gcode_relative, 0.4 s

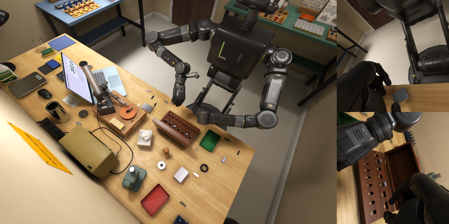R 401 -138 900, 19 -18 -97, 71 71 0, 5, tips 15 32 124, 16 61 125, 6 43 74, -10 40 66, -21 39 60. L 325 15 782, -5 -3 -100, 86 50 -6, 22, tips 16 -21 107, 17 -73 107, 6 -43 74, -10 -40 66, -22 -39 59. Base. Camera 926 139 1712, -45 -29 -84, -59 80 4

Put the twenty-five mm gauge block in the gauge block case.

T1 G91 G1 X0.0 Y0.0 Z0.0 A0.0 B0.0 C0.0 S5.1
T2 G91 G1 X-0.2 Y0.3 Z-21.5 A0.0 B0.0 C0.0 S21.5
